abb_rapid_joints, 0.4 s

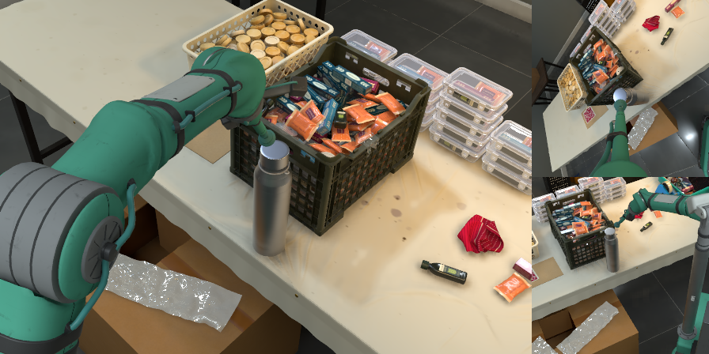R joints -67 5 20 85 -10 40 -138, 333 633 1132, 23 53 -82, 30 -84 -46, 40. Torso joints 567. Camera 271 -211 1891, 5 70 -71, 100 -4 4
MoveAbsJ [-66.5,5.2,20.3,84.8,-10.0,40.0,-138.3], vmax, fine, tool0;
g_MoveTo 40.0;
Set_torso [566.8];

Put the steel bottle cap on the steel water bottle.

Stop;
